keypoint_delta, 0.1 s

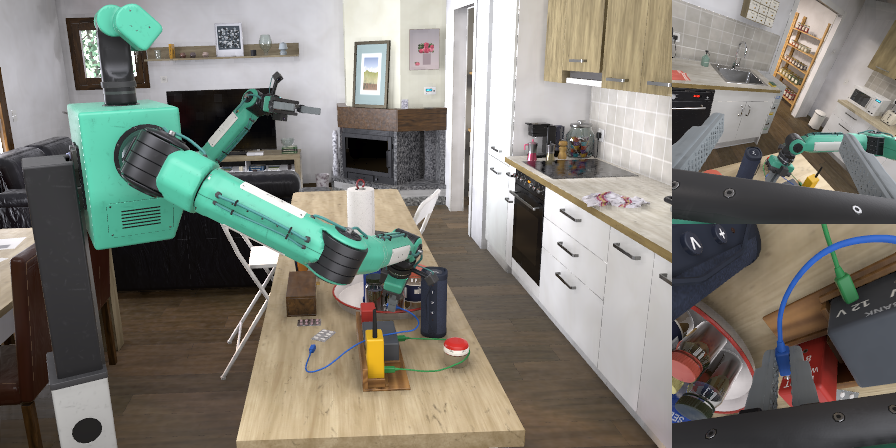R 134 664 1544, -11 93 36, -37 30 -88, 12. L -102 161 1878, 77 7 -63, -61 -19 -77, 110. Base. Camera 767, -1 27 96, 100 3 0

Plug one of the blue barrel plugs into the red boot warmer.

R507530507479501490495495509 L500500500500500500500500500 B500500500
